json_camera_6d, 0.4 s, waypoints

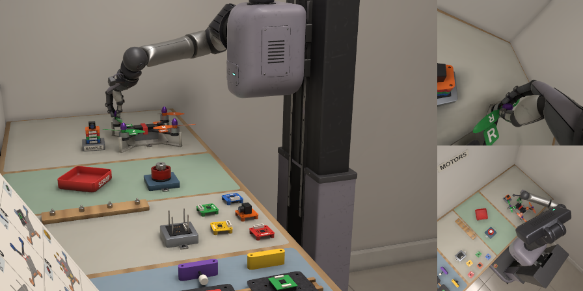R -313 -97 1763, 1 96 29, -70 -20 69, 10, tips 12 30 104, 20 49 104, 6 55 105, -9 35 48. Base. Camera 523, -1 -95 -31
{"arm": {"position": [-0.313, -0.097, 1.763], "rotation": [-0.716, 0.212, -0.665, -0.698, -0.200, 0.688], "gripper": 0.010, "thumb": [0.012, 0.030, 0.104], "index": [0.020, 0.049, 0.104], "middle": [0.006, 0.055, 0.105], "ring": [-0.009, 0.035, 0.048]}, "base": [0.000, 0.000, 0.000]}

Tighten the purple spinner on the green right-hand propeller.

{"arm": {"position": [-0.313, -0.099, 1.767], "rotation": [-0.970, -0.067, 0.235, 0.244, -0.306, 0.920], "gripper": 0.000, "thumb": [0.014, 0.036, 0.101], "index": [0.019, 0.047, 0.104], "middle": [0.005, 0.047, 0.103], "ring": [-0.009, 0.036, 0.047]}, "base": [0.000, 0.000, 0.000]}
